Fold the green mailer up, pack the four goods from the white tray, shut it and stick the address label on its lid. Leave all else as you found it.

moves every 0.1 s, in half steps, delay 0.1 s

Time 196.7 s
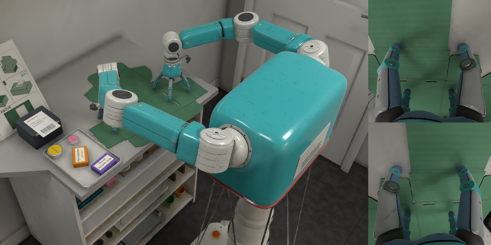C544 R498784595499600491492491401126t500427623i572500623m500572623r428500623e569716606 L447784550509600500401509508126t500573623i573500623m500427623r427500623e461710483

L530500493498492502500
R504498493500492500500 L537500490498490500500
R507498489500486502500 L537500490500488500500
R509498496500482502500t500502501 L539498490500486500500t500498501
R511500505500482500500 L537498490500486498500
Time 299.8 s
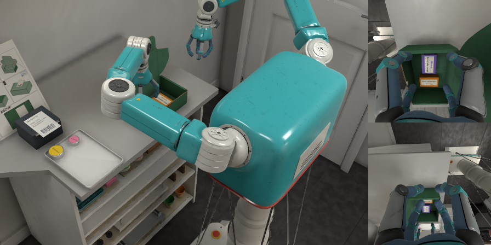C544 R524746604488599488505488401034t500476623i524500623m500524623r476500623e598668611 L466758549500600501400500495090t500551623i552500623m500448623r448500623e458699477

L431496423
L428498426t500498500i496500500m500503500r504500500
L425496432500500502500t500494500i490500500m500510500r510500500
L420498439t500496500i494500500m500505500r505500500
L413500450502500502500m500504500r503500500
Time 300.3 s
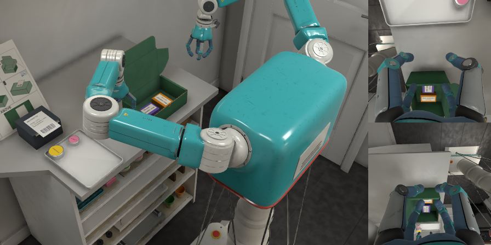C544 R524746604488599488505488401034t500476623i524500623m500524623r476500623e598668611 L446758530500600501400500495079t500547623i545500623m500454623r455500623e450698458

L409500457503500505500t500493500i495500500m500505500r505500500
L406500460503500505500
L402500463503500505500t500489500i495500500m500510500r507500500
L400506463503500505500t500495500i495500500m500505500
L417522469503500505500t500495500i495500500m500505500r505500500
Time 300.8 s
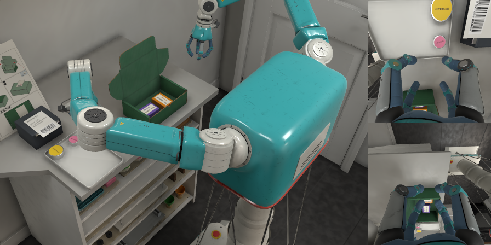C544 R524746604488599488505488401034t500476623i524500623m500524623r476500623e598668611 L422759520497600503400497495064t500538624i540500623m500461623r460500623e449700451

L447544482t500496500i495500500m500505500r505500500
L475544492i495500500r505500500
L492520498t500495499i495500499m500506499r505500499
Lt500490497i487500497m500513496r513500497
Lt500500499i499500500m500501500r501500500
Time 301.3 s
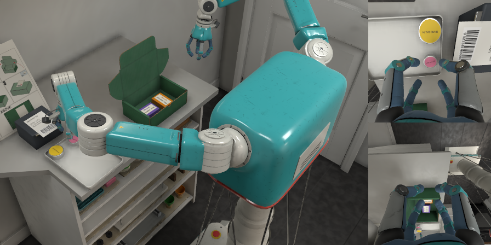C544 R524746604488599488505488401034t500476623i524500623m500524623r476500623e598668611 L411767517495600504400495495047t500530623i532500622m500470622r469500622e449705451

Lt500503501m500497501
L502514498502500500500m500494502
L502546498t500502501i502500501
L502564498502500502500
L500556500502500502500
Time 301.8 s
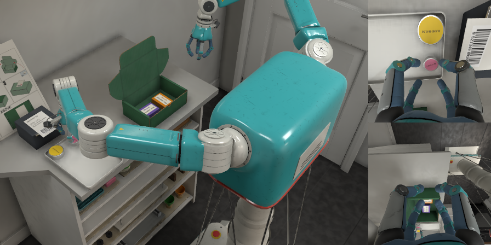C544 R524746604488599488505488401034t500476623i524500623m500524623r476500623e598668611 L412774517495600505400495495052t500533623i533500623m500468623r467500623e449707451

L500542502
L500536502
L500526500
hold
hold
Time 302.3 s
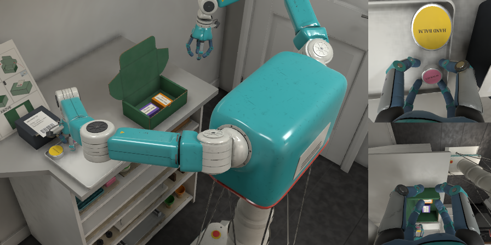C544 R524746604488599488505488401034t500476623i524500623m500524623r476500623e598668611 L411784517494600506400494495052t500533623i532500623m500468623r467500623e449714453

Lt500491499i492500500m500508500r508500500
Lt500487499i489500500m500512500r511500500
Lt500488500i489500500r512500500
Lt500490500i489500500m500512500r512500500
L500504498t500495498i494500498m500508497r508500497
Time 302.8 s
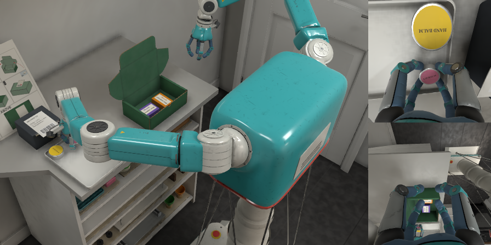C544 R524746604488599488505488401034t500476623i524500623m500524623r476500623e598668611 L411784517494600505400494495035t500523624i524500624m500475624r475500624e449714453

Lt500483490i477500487m500525486r525500486
Lt500473481i464500473m500538472r538500471
Lt500471480i462500471m500540470r540500469
Li463500473m500539472r539500470
L503476495
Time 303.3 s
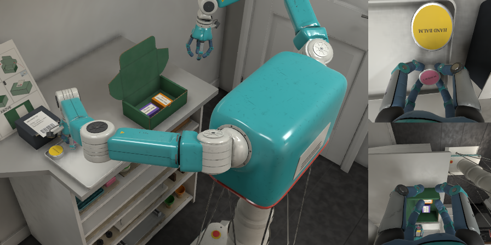C544 R524746604488599488505488401034t500476623i524500623m500524623r476500623e598668611 L411784517494600506400494495032t500522622i522500622m500476622r477500622e449714453

L508434490r538500471e492458480
L518402492e492442474
Re497494497 L530402494e496444472
L544422504
L560444518
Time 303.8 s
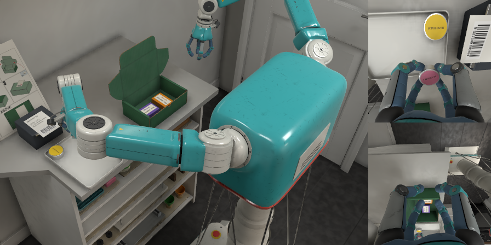C544 R523746604488599488505488401034t500476623i524500623m500524623r476500623e597667611 L417764516493600506400494495032t500522622i522500622m500476622r477500622e448701447

L580470528
L590478537
L597486540
L597490544
L593492550
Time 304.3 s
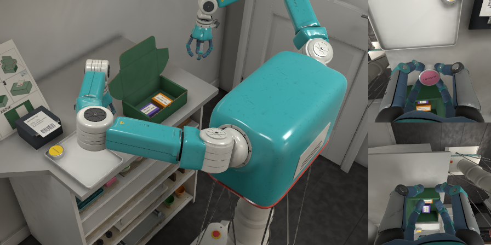C544 R524746604488599488505488401034t500476623i524500623m500524623r476500623e597667611 L439759525494600505400494495032t500522622i522500622m500476622r477500622e449698450

L588492557
L584492564
L579494569
L575496574
L573498576
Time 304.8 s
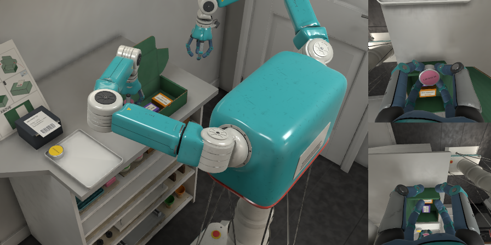C544 R524746604488599488505488401034t500476623i524500623m500524623r476500623e597667611 L463758545494600505400494495032t500522622i522500622m500476622r477500622e455698472

L573496578
L573496576
L573498576
L573500574
L564510564
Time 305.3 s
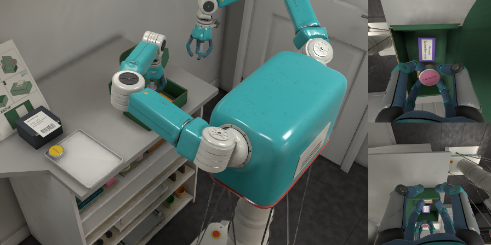C544 R524746604488599488505488401034t500476623i524500623m500524623r476500623e597667611 L481759565494600505400494495032t500522622i522500622m500476622r477500622e467699490

L545532545
L525552526
L510564508
L502562500
L500554498
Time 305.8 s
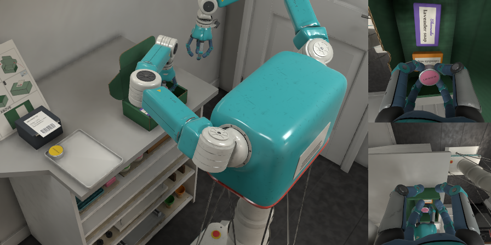C544 R524746604488599488505488401034t500476623i524500623m500524623r476500623e597667611 L489771574494600505400494495032t500522622i522500622m500476622r477500622e478706501

L502538498
hold
L500500498
L500496498
hold
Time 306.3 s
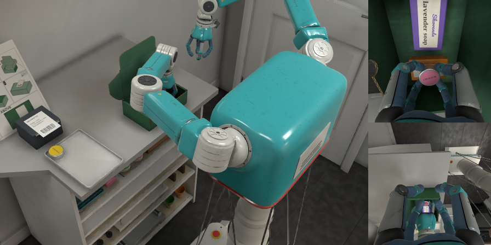C544 R524746604488599488505488401034t500476623i524500623m500524623r476500623e597667611 L489778574494600505400494495032t500522622i522500622m500476622r477500622e479711501

Lt500485493i479500490m499522490r523500489
Lt500501500i499500500m500501500r501500500
Lt500501500i501500500m500499500r499500500
Lt500502500i502500500m500498500r498500500
Lt500503500i503500500m500497500r498500500
Lt500506500i506500500m500494500r494500500
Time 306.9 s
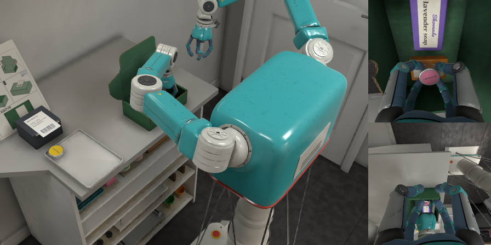C544 R524746604488599488505488401034t500476623i524500623m500524623r476500623e597667611 L489778574494600505400494495037t500524622i525500622m500474623r474500623e479711501

Lt500507500i507500500m500494500r494500500
hold
Lt500503501i503500501
hold
Li501500501
hold
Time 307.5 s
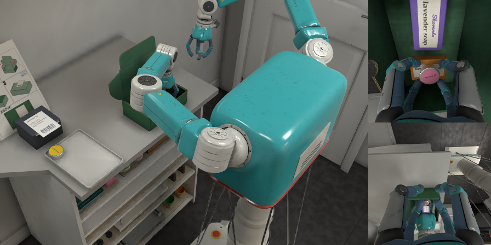C544 R524746604488599488505488401034t500476623i524500623m500524623r476500623e597667611 L489778574494600505400494495052t500533623i532500623m500467623r468500623e479711501

L500478498
L500442498
L499420496
L496418491
L483434478
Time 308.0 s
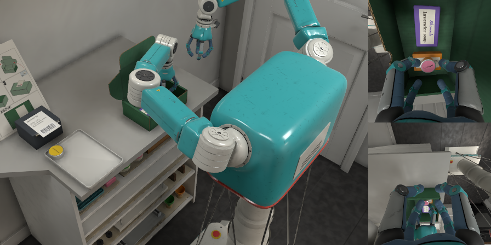C544 R524746604488599488505488401034t500476623i524500623m500524623r476500623e597667611 L488766573494600506400494495052t500533623i533500623m500467623r468500623e477705500

L462458459
L448478441
L438490431
L433494425
L431496423
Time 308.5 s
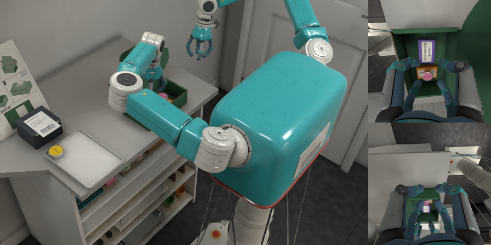C544 R524746604488599488505488401034t500476623i524500623m500524623r476500623e597667611 L476758560494600506400494495052t500533623i533500623m500467623r468500623e465699488

L431496423
L431496423
L431496425
L430498427
L428498428502500502500t500501500i501500500m500499501r499500500
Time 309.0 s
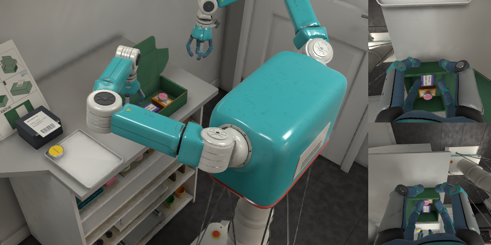C544 R524746604488599488505488401034t500476623i524500623m500524623r476500623e597667611 L455758537494600506400494495052t500533623i533500623m500467623r468500623e451698462

L425498432502498502500
L422498437502496502500t500502500i502500500m500498500r498500500
L417500442503496503500r498500500
L414500444503496503500t500503500i503500500m500498500r497500500e494498443
L414500444503496505500m500498500e497496450
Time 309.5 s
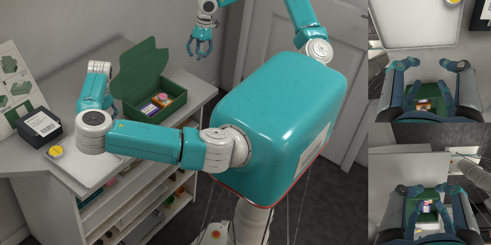C544 R524746604488599488505488401034t500476623i524500623m500524623r476500623e597667611 L432759519492599508401492492056t500535623i535500623m500465623r465500623e448698444

L416500444505494505500t500503500i503500500m500497500r497500500e498500454
L416500444503494505500e501502461
L412502445503496505500t500502500i503500500m500497500r497500500
L410504445505496503500
L424516454505496503500t500502500
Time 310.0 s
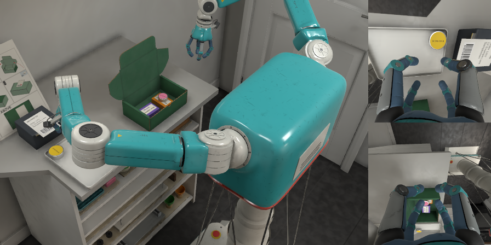C544 R524746604488599488505488401034t500476623i524500623m500524623r476500623e598668611 L411760506488599511401489487062t500538623i538500623m500462623r462500623e448698436

L451542472t500501500
L475542492
L490520500
hold
hold
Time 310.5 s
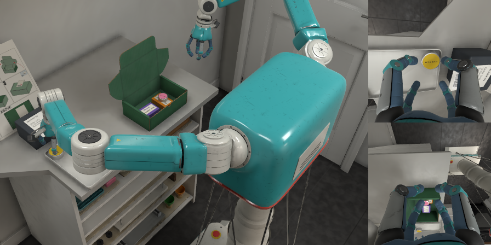C544 R524746604488599488505488401034t500476623i524500623m500524623r476500623e598668611 L400768501487598512402488486064t500539623i539500623m500461623r461500623e448703435

hold
L499526506500504502500t500499500i499500500r501500500
L493554511500508502500
L492556508500506502500
L495542505500504502500
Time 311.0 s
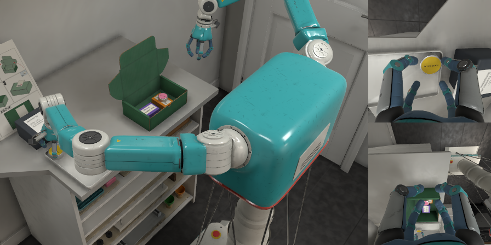C544 R524746604488599488505488401034t500476623i524500623m500524623r476500623e598668611 L400775502486598512401488490063t500538623i538500623m500461623r462500623e448707437

L497534503
L497528503
L500516502i501500500
hold
Li502500500
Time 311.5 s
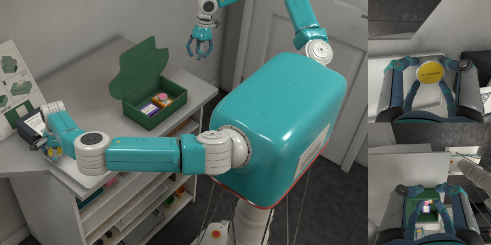C544 R524746604488599488505488401034t500476623i524500623m500524623r476500623e598668611 L399783504485598513401487491063t500538623i537500623m500461623r462500623e448712440

Lt500496500i496500500m500504500r504500500
Lt500488500i488500500m500512500r512500500
Lr512500500
Lt500487500i488500500m500512500r512500500
L500500498t500494498i491500497m500508498r510500497
Lt500481491i473500487m500525488r528500487
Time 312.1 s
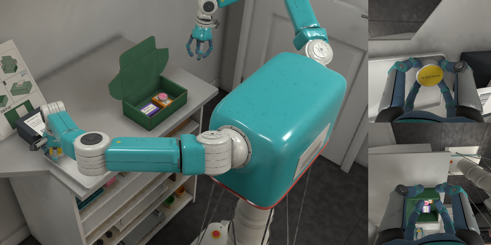C544 R524746604488599488505488401034t500476623i524500623m500524623r476500623e598668611 L398783503485598513401486491049t500531625i531500624m500469624r468500624e448712440

Lt500471483i460500474m500539475r541500474
L503494497t500468482i457500471m500541473r543500471
L513458487t500469483
L525418479i458500472
L535406481
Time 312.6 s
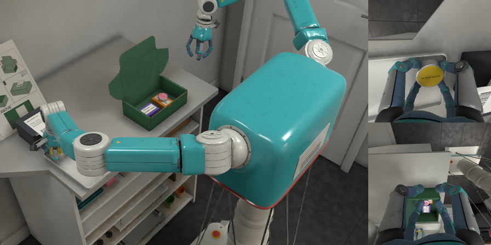C544 R523746604488599488505488401034t500476623i524500623m500524623r476500623e598668611 L399780502486598512401487491046t500530623i529500623m500470623r470500623e448710438

L541416491
L551438510
L564458527
L574474543
L582484553
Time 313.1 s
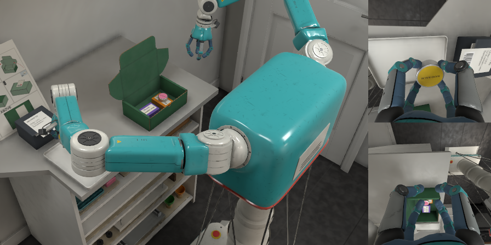C544 R524746604488599488505488401034t500476623i524500623m500524623r476500623e598668611 L412762503485598513401487491046t500530623i529500623m500470623r470500623e448699430

L585490558
L583492560e500490545
L583492558
L585490558500500498500
L583490560
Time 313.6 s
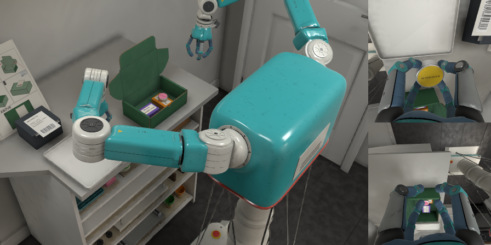C544 R524746604488599488505488401034t500476623i524500623m500524623r476500623e598668611 L434760519485598512401487491046t500530623i529500623m500470623r470500623e448697441

L580492561
L580492565500502500500
L577494569
L572494572500502500500
L570496573500504500500
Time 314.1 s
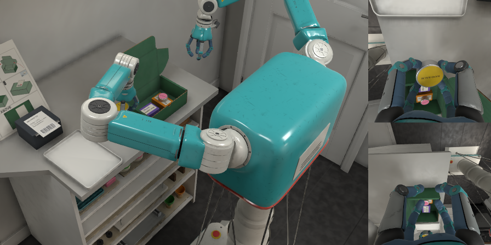C544 R524746604488599488505488401034t500476623i524500623m500524623r476500623e598668611 L457759539486598512401487491046t500530623i529500623m500470623r470500623e452698464

L570496573
L569500569502502500500
L556518554502502500500
L537538537
L517554516
